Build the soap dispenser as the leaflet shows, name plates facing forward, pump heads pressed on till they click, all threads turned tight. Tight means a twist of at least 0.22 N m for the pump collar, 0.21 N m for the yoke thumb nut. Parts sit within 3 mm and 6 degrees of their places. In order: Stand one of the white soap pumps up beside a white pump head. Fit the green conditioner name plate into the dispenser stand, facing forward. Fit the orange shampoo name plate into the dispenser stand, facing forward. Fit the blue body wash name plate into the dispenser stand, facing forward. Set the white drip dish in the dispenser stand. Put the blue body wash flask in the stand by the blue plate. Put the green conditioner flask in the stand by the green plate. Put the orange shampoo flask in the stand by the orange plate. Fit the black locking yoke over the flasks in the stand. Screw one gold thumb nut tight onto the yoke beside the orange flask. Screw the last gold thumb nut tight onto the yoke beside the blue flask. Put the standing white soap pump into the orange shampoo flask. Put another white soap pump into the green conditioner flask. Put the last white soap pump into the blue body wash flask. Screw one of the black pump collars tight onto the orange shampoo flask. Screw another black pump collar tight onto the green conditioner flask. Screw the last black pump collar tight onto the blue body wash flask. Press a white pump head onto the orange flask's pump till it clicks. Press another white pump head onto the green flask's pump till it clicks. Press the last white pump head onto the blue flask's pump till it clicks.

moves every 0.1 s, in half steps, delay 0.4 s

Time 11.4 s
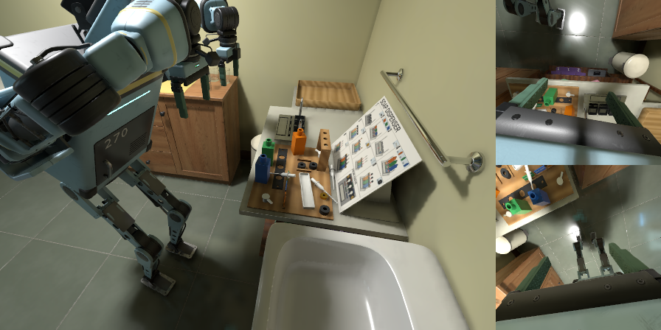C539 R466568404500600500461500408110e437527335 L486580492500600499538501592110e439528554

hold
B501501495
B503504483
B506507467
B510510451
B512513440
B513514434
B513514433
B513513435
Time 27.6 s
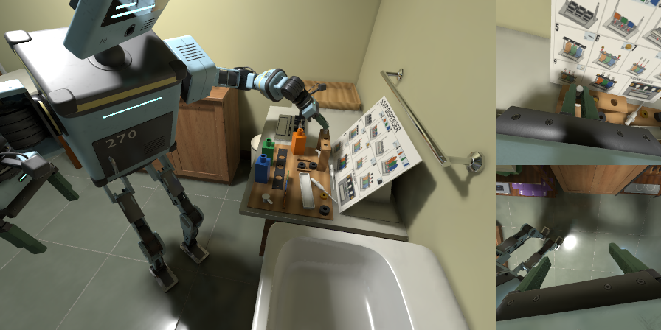C539 R408587321515599501505500400110e331558300 L586621462570570484479499402011e498593529

L500510500
L500510500500500500500
hold
L500502500
hold
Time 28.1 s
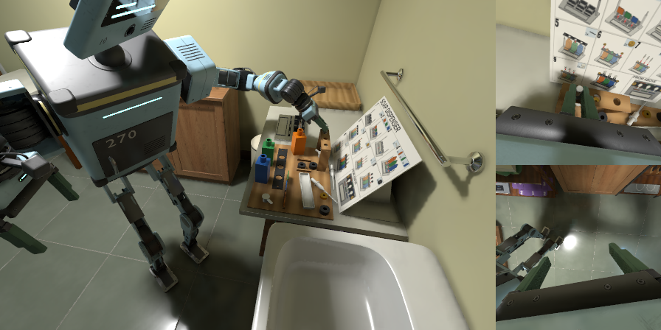C539 R408587321515599501505500400110e331558300 L586623462570570484479499402011e497594529

hold
hold
L500500500500500500513
hold
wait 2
L497498500
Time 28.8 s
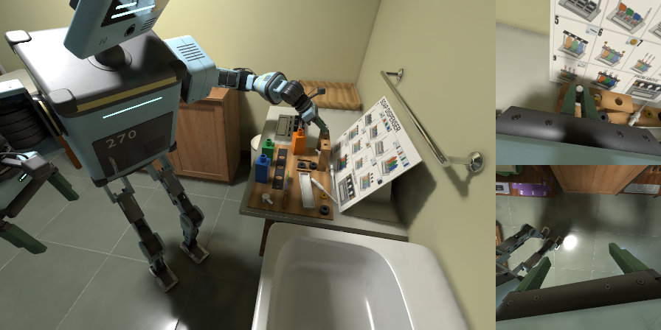C539 R408587321515599501505500400110e331558300 L586624462570570484479499402013e497594529

L496496502
L493488502
L486478503
L480466498497494503500
L476458488492486512500
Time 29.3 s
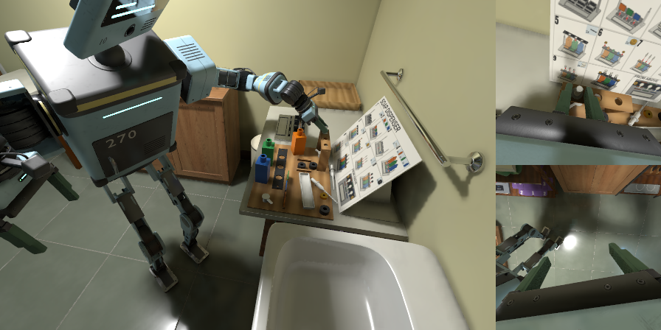C539 R408587321515599501505500400110e331558300 L586624462570569484479499402024e497594529

L468462472483474520500
L458484457475460532500
L449500446470450540500
L445506442470444543500
L451508447474448539500
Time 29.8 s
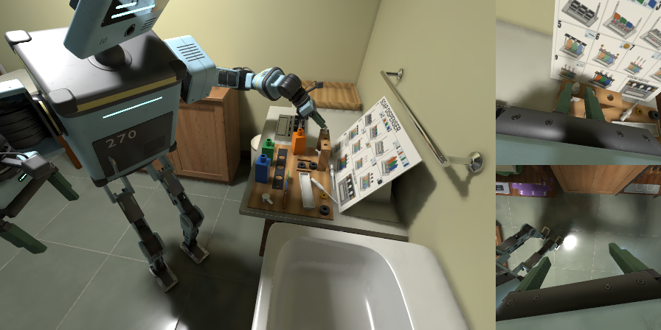C539 R408586321515599501505500400110e331558300 L581616461567573486487493401024e500592528

L461506460482456530500
L467506471488462524500
L468506470489464523500e522382466
L459508459488456527500e526400441
L451508445487444534497e528408424
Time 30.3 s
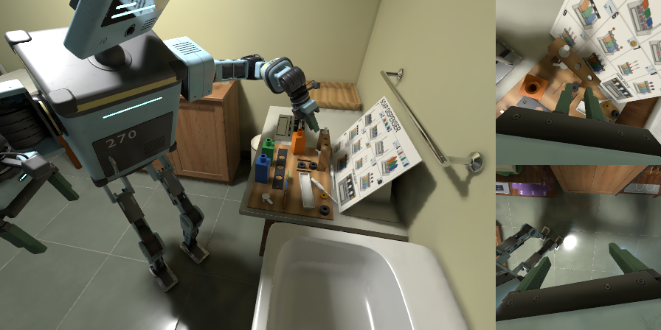C539 R408587321515599501505500400110e331558300 L567615446544589492537473411024e513568521

L443506438490434537500
L441510438494432538500
L446520443497442533500
L454532450498456523500
L462544461499472516500
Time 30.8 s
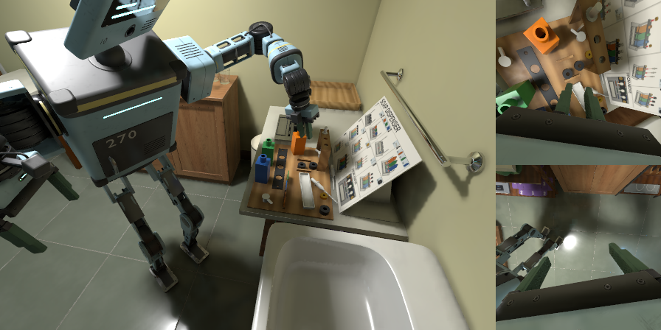C539 R408586321515599501505500400110e331558300 L557617435522597497578480440021e521540504

L474552469499488507500
L483544481
L490524490
L496510496
hold
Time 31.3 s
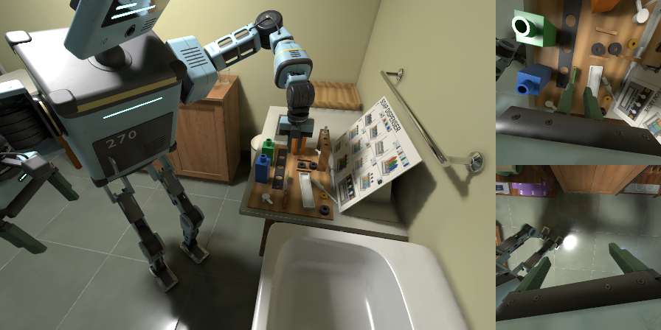C539 R408587321515599501505500400110e331558300 L544625422500600500598500478021e526536486

hold
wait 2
L500508500
L499518501
L499536501
L499548501
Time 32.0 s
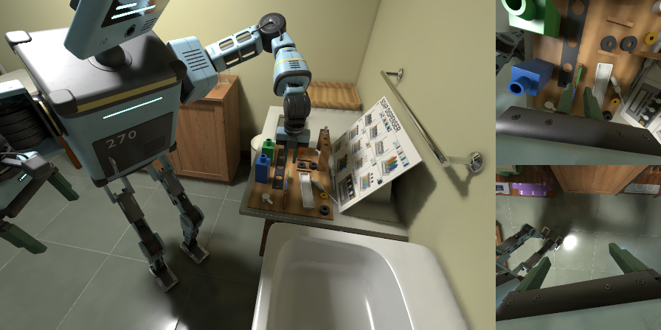C539 R408587321515599501505500400110e331558300 L542630419500600499598499479021e527537484

L499554501
L500554500
L500550500
L500542500
L499528499
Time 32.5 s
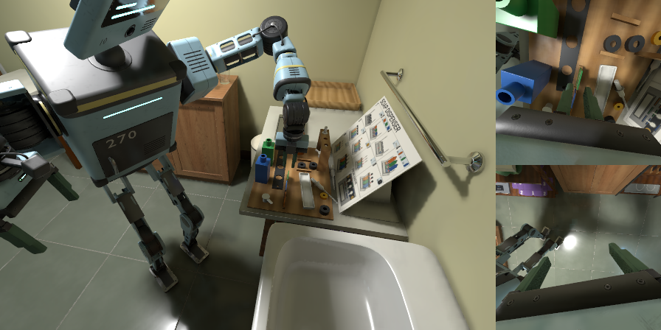C539 R408587321515599501505500400110e331558300 L542638420501600500598499479021e529540480

L500514500
L500504500
hold
L500500500500500500479
hold
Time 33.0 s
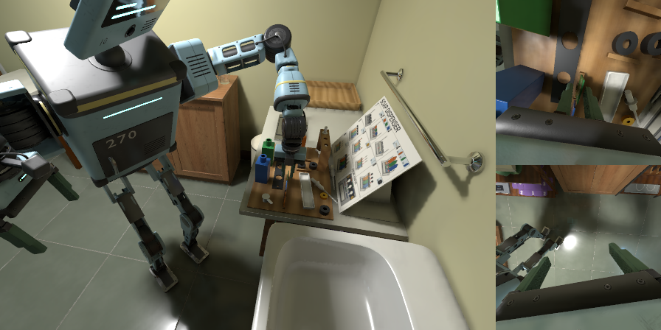C539 R408587321515599501505500400110e331558300 L542649419501600500598499479021e530544476

hold
hold
hold
hold
hold
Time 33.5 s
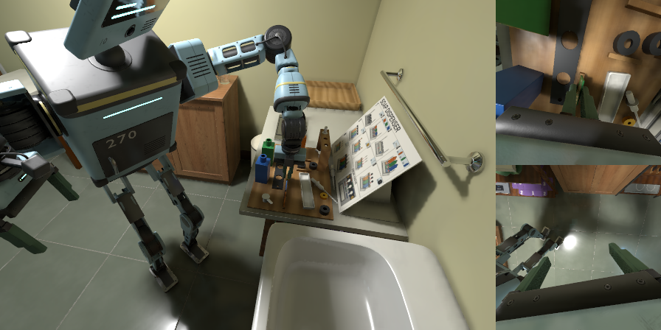C539 R408587321515599501505500400110e331558300 L542650420501600500598499479002e530544476

hold
L497500500
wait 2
L497496500
L497490503
L500478508
L502464518
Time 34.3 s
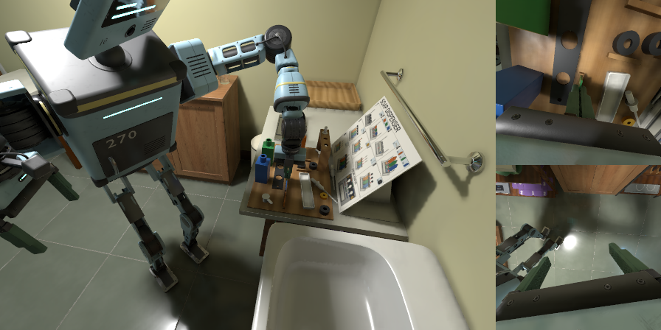C539 R408587321515599501505500400110e331558300 L542650420501600500598499479002e530544476

L510450545503500500500
L516442570504500498500
L519444590
L521448597504500498500
L516458584
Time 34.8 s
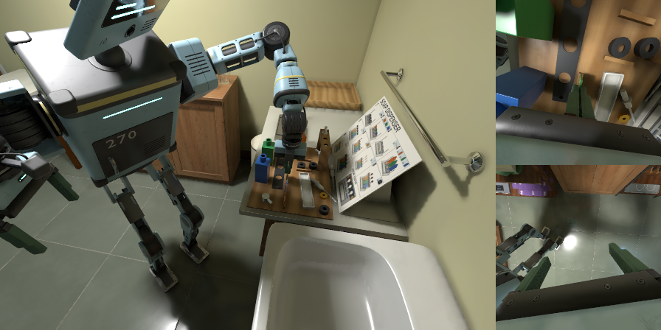C539 R408587321515599501505500400110e331558300 L543642424501600500598499479002e528542484

L513468565504500498500e466554579
L513474556e466588573
L513474553e466634562
L513470559504500498500e460646548
L516464573e458622529
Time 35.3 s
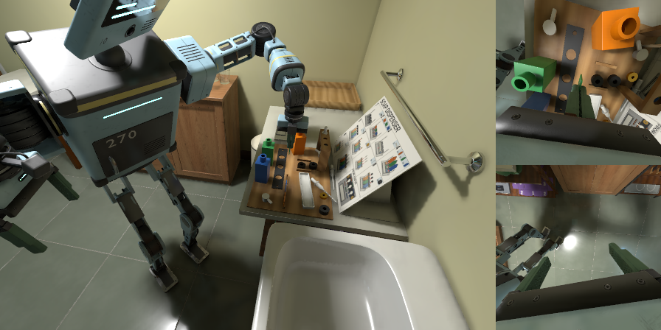C539 R408586321515599501505500400110e331558300 L547630446501600502598499478002e518550513

L516462582506498497500
L518454594507498498500
L521448606e465522525
L521448608506498500500e467486535
L521448606e468470536
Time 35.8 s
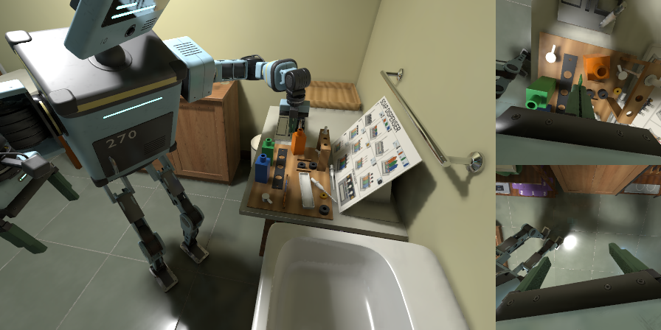C539 R408587321515599501505500400110e331558300 L550621464502600503598499478002e507583524

L519456599506500500500e471464533
L519470596e472468529
L516502579504500498500e471480525
L513534562e465488525
L511560549e468488522
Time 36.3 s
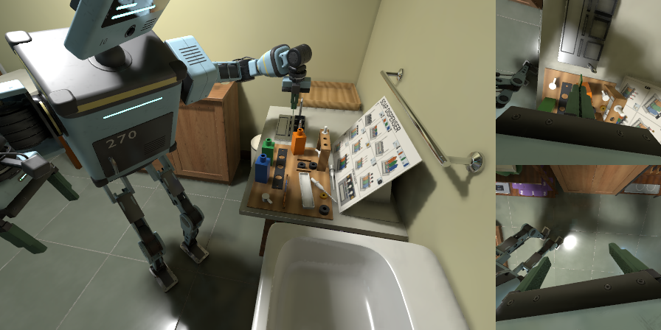C539 R408586321515599501505500400110e331558300 L554608492502600506598500479002e498582533

L509572542e474496516
L508576538
L507578537
L507578539
L507576539
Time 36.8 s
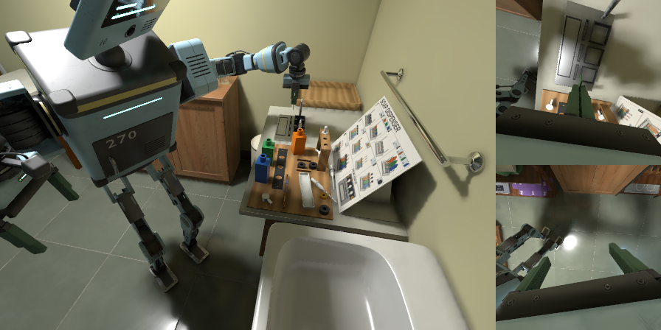C539 R408587321515599501505500400110e331558300 L558618509502600508598500479002e490579539

L507570537
L506560531
L503542520
L502524510
L502510504500502500500
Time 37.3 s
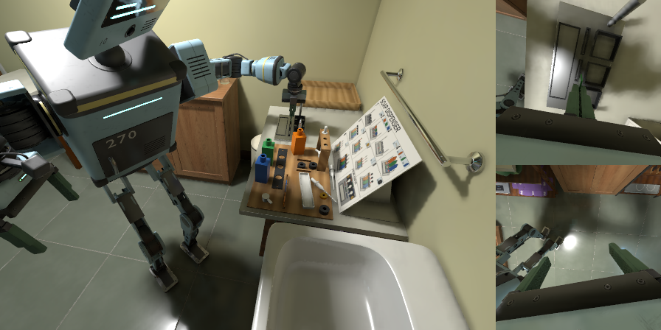C539 R408587321515599501505500400110e331558300 L559639519502600508598500479002e486582540

hold
hold
hold
hold
L499500501
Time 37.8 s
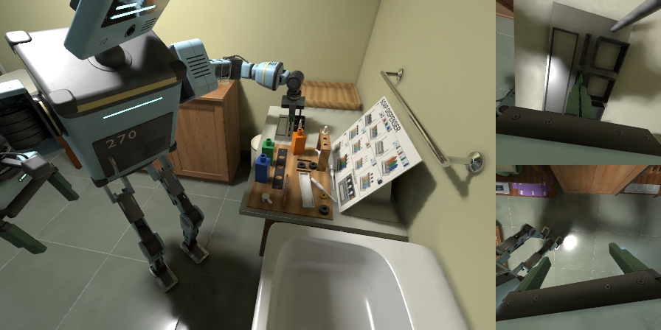C539 R408587321515599501505500400110e331558300 L560646522502600508598499479002e486583540

L497502503500498500500
L496504504
L497508503
L499508499
L498504496
L500504494499500501500
L501504499492500503500
L501506501489500503500
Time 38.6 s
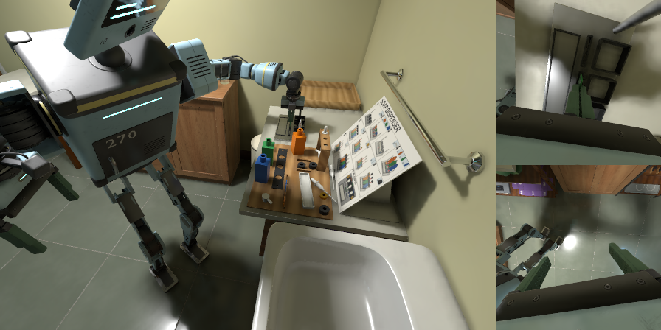C539 R408587321515599501505500400110e331558300 L559647523502600508598499479002e485583540

L500508503490500502500
L500508503492500500500
L501506501
L500506500499500501500
L500506500
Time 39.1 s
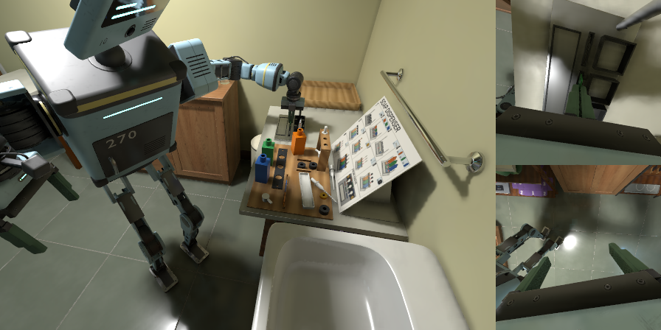C539 R408587321515599501505500400110e331558300 L559648522500600503598500479002e485584540

L500506500
L500502500
hold
hold
L500502500500500500510
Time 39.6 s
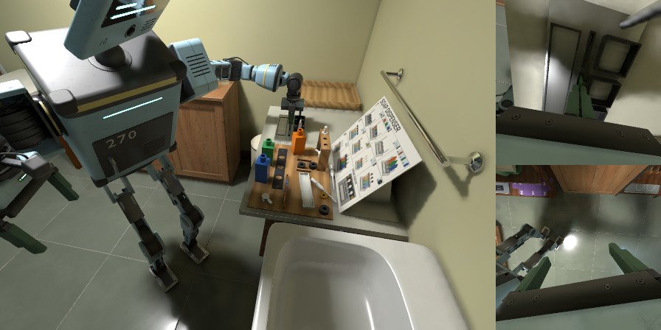C539 R408587321515599501505500400110e331558300 L559650523500600499598500479002e485585540

L500502500500500500508
hold
hold
L500498500
L500494500
L500484497
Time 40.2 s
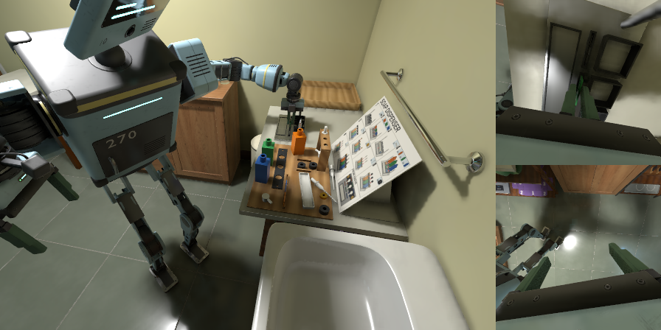C539 R408587321515599501505500400110e331558300 L559651523500600499598500479009e485585540

L497466492
L495444482
L494420466
L490406449
L489408434
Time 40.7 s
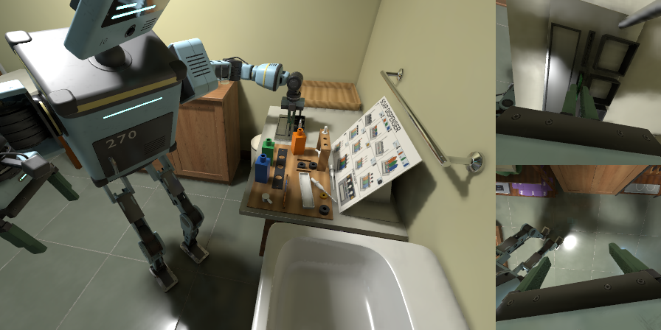C539 R408587321515599501505500400110e331558300 L559646522500600499598500479009e485584540

L485424420499500501504
L482452403496500502500
L479474386493500502500
L476488377493500502500
L476492375493500502500
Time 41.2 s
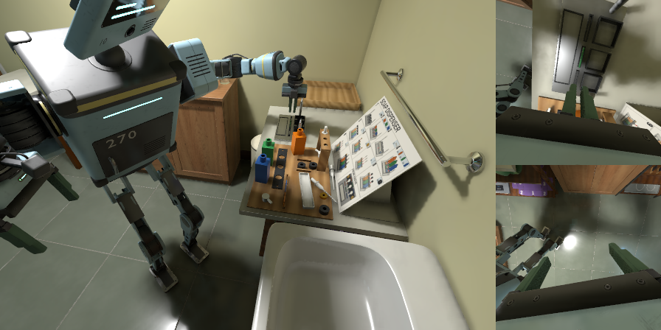C539 R408587321515599501505500400110e331558300 L556624507500600499598500479010e488582539

L476494372492500503500
L477494373492500503500
L476494372493500502500
L476494372493500502503
L476494372492500503500
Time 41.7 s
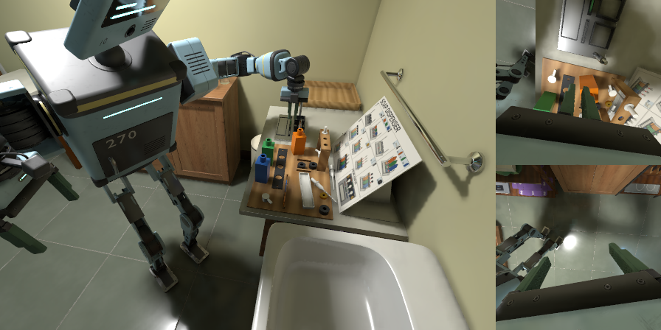C539 R408587321515599501505500400110e331558300 L551619474499600494598500479013e500577533

L476494372492502503500
L476494372493502502500e560444417
L476492372493500502503e553450407
L476494372492500503500
L479494372492500500500
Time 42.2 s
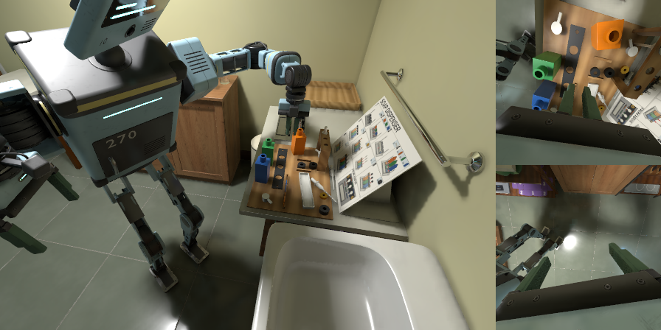C539 R408587321515599501505500400110e331558300 L545616439498599489598500479016e517561516

L479496375493500502500
L482504386493500502500
L485522411493500502500
L490546441e511514445
L495570470e511532466
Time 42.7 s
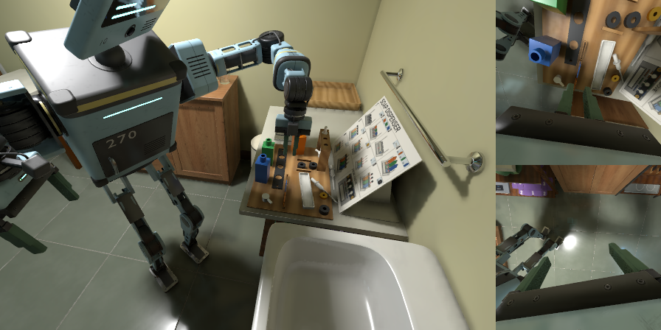C539 R408587321515599501505500400110e331558300 L538614405497599484598500479019e529548488

L500580492497500500500e508534483
L501578499
L500564500
L500540500
L500518500
